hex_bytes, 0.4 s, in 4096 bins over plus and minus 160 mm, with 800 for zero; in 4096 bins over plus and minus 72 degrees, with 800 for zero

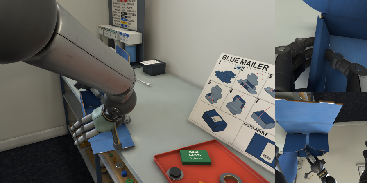R -114 387 620, -31 73 61, -88 2 -47, 126, tips 0 -89 136, 23 88 138, 0 88 138, -23 88 138. L -168 424 953, 54 81 23, 37 1 -93, 16, tips 0 15 143, 23 -17 146, 0 -18 146, -23 -19 146. Base. Camera 1265, 0 39 92, 100 0 0

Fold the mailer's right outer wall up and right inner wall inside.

81F8287E5800800800000800800800800800800800800800800800800802802803800800800FD1800800800800800800800800800800800800800800800
